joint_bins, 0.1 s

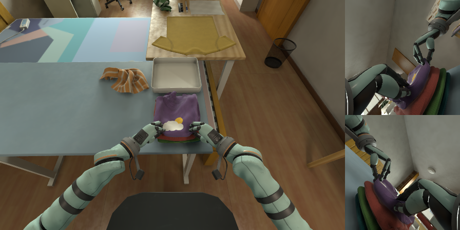R joints -6 24 -24 127 49 -29 -17, 385 -71 882, 52 47 -71, 53 48 71, 2, tips 13 28 105, 19 41 105, 7 44 106. L joints 0 28 -34 126 21 -25 11, 385 39 880, 53 -47 -71, -53 47 -70, 1, tips 12 -29 106, 18 -42 105, 2 -42 107. Torso joints 258. Base. Head 0 50. Camera 123 0 1372, 55 0 -83, 0 -100 0

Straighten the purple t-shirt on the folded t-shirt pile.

127 128 128 129 128 129 127 0 128 128 128 128 128 128 128 128 128 127 128 128 129 127 129 128 0 128 128 128 128 128 128 128 128 128 128 128 128 128 128 128
